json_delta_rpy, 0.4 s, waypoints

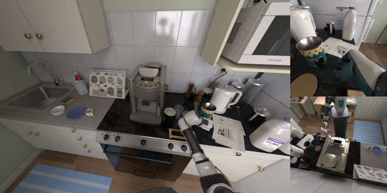R 453 -519 990, 48 -32 -82, -50 -87 4, 3, tips 19 33 124, 16 57 125, 6 45 63, -10 43 56, -22 42 51. Base. Camera 77 -21 1574, 79 -14 -60, -18 -98 0

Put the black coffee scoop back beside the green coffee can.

{"arm": {"position": {"x": 0.1, "y": 2.5, "z": -3.6}, "grip": 0.00, "thumb": {"thumb_x": -0.7, "thumb_y": 10.1, "thumb_z": -3.0}, "index": {"index_x": 1.6, "index_y": -10.2, "index_z": -3.8}, "middle": {"middle_x": -0.1, "middle_y": -0.5, "middle_z": 0.6}, "ring": {"ring_x": 0.1, "ring_y": -0.4, "ring_z": -0.1}, "little": {"little_x": 0.4, "little_y": 0.0, "little_z": 0.0}}}
